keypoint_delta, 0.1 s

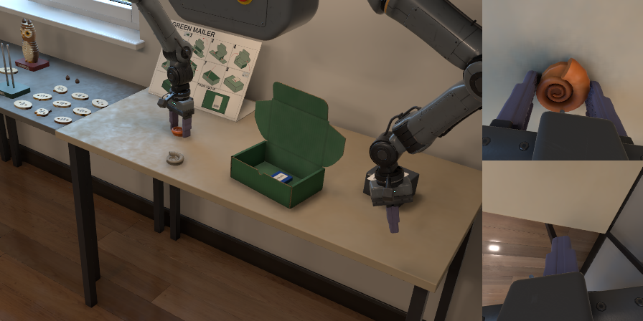R 422 867 1213, 21 97 -14, 97 -22 -5, 0. L -166 959 1867, 0 100 0, 67 0 -74, 59. Base. Camera 973, 2 50 87, 100 -5 0

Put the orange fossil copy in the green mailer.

L500500500492500508507500492 B500500500
